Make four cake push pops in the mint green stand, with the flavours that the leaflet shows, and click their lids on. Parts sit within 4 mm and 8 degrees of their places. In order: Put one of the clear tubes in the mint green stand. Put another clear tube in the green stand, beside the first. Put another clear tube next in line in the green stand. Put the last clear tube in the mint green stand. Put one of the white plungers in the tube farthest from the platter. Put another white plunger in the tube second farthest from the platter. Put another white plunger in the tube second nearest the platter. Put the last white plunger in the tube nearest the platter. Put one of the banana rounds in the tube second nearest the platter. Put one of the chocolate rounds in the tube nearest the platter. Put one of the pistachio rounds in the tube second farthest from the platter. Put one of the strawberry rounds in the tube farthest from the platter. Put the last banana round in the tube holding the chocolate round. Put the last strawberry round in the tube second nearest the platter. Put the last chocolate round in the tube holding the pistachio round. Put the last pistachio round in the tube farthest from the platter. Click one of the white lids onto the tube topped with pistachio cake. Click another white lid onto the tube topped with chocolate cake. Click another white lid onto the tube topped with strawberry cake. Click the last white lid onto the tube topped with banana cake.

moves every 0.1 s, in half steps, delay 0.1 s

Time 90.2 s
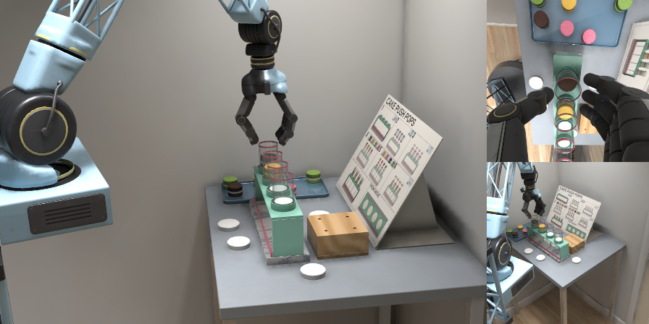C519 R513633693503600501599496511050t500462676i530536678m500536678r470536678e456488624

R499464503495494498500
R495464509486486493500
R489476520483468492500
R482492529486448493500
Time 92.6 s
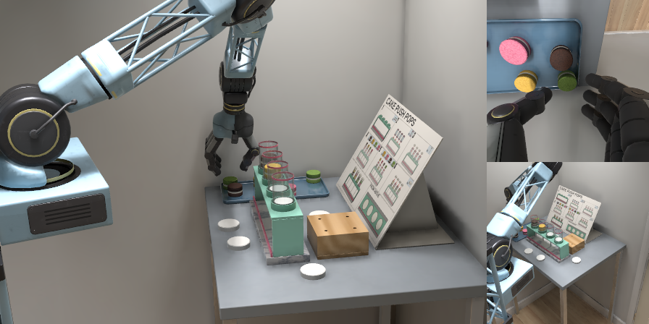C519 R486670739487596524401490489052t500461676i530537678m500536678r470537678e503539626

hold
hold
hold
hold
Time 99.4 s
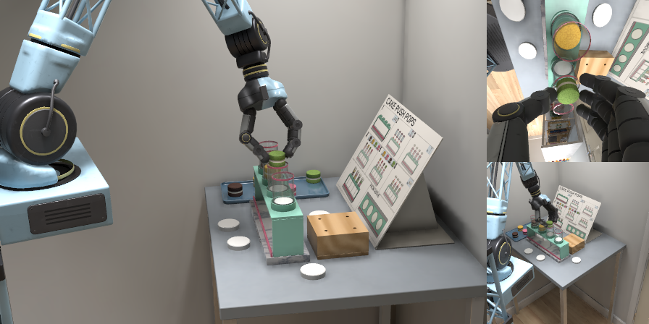C519 R516634654521593468597484517037t500469676i530527678m500530678r470527677e450483619

Rt500498500i500502500m500501500r500502500
Rt500496500i500504500m500503500r500504500
hold
R500500500i500503500
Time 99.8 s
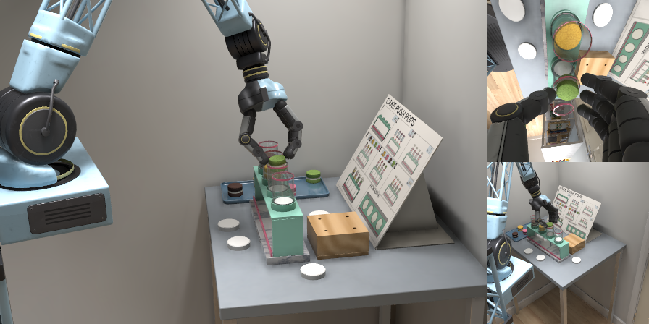C519 R516634654521593469597484517043t500466676i530531678m500533678r470531678e450483619

Ri500502500r500502500
hold
R500496500t500497500i500504500m500503500r500504500
R500490500t500495500i500505500m500504500r500505500
R500480500t500496500
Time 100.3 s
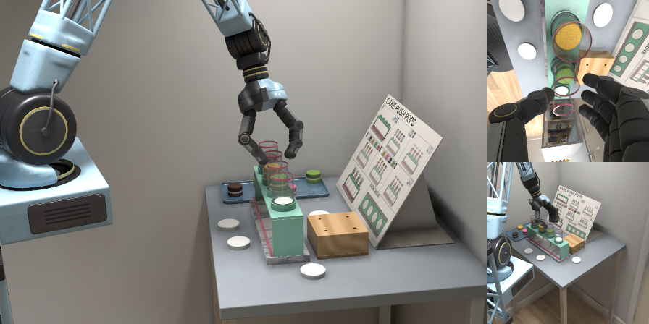C519 R516634654521593469597484517046t500464676i530534678m500534678r470534678e450482619

R499470498
R502460506503504503500
R506456519511512506500
R515460546517524508500
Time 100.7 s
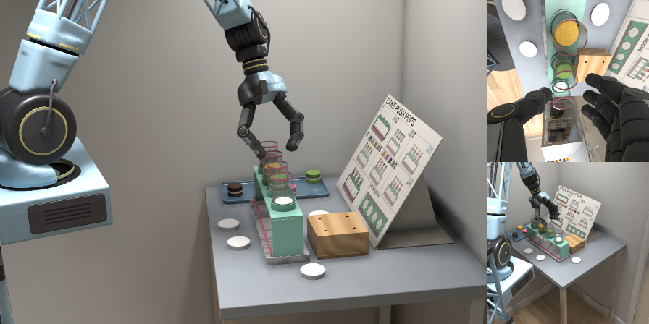C519 R516626656519594471598485513052t500461676i530537678m500537678r470537678e447480615

R524472581520538507500
R530490611520550507500
R533508629522558506500
R532524632523558503500
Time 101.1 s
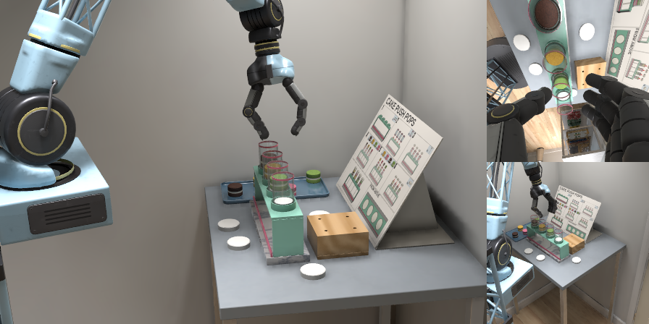C519 R521623672508597479598489485052t500461676i530537678m500537678r470537678e455485621

R531538630522556501500
R526556622521552498500
R519574611518544497500e541562561
R512594595516534496500e539566562
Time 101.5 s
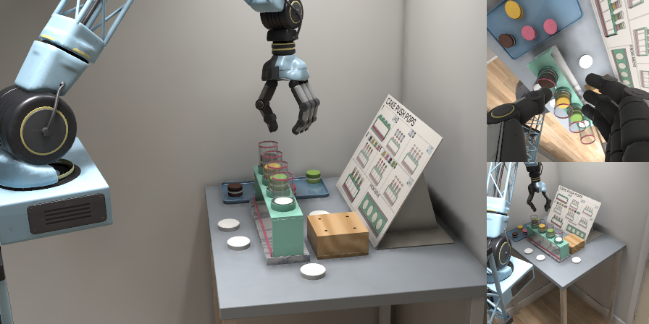C519 R526631698501600490585494448052t500461676i530537678m500537678r470537678e464498634

R506612580511526495500e536572565
R501626569507520497500
R495632561506514498500
R494618548505510496500
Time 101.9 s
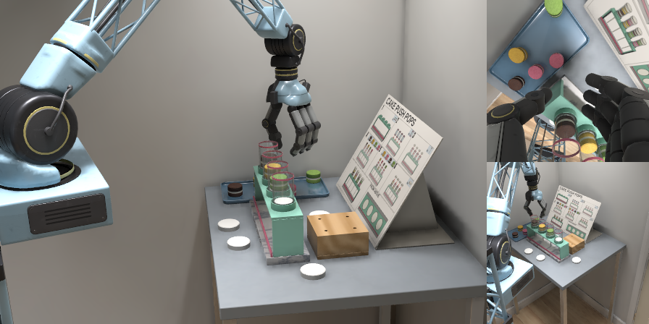C519 R527654714501600496575496434052t500461676i530537678m500537678r470537678e471514648

R495590535503506497500
R496554521503504497500
R501524506
R500506500
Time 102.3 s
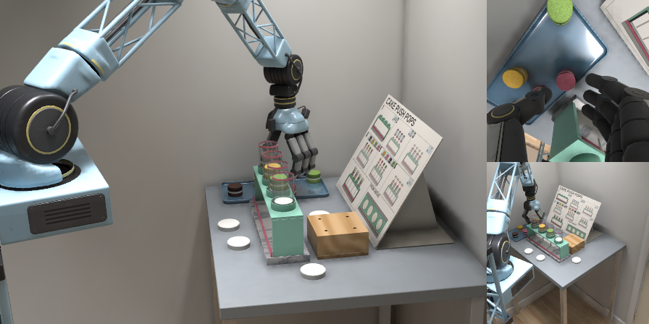C519 R527670721502600497572496431052t500461676i530537678m500537678r470537678e472522655

hold
hold
R499526503
R500548504t500502500i500499500m500498500r500499500
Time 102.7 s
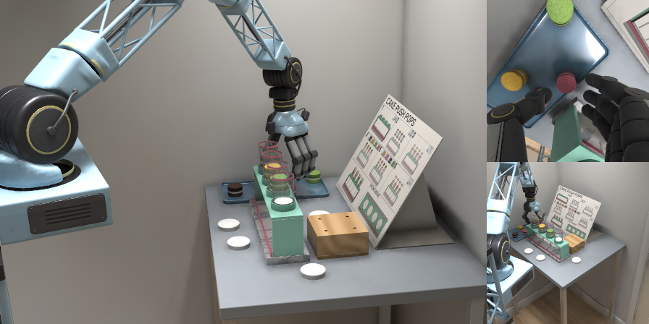C519 R527670721503600498572496431052t500461676i530537678m500537678r470537678e473523655

R500560504t500505500i500495500m500495500r500496500
R502546504i500492500r500492500
R499526498t500505500i500496500m500495500r500496500
Rt500505500i500496500m500495500r500496500
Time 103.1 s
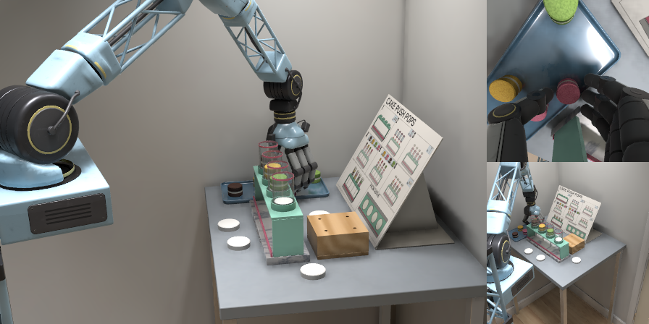C519 R526681721503600497572496431043t500466676i530531678m500532678r470531678e474529659

Rt500505500i500496500m500495500r500496500
Rt500503499i500498500m500499500r500499500
Rt500504499i500498500m500498499r500499500
hold
